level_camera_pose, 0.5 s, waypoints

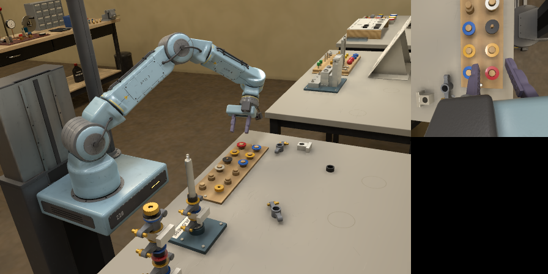R 93 575 1239, -24 74 -63, -94 0 35, 42. Base. Camera 666, -4 43 90, 100 9 0
R523644560476574437406500535042 B500500500

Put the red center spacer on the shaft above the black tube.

R527650571475575439408500538042
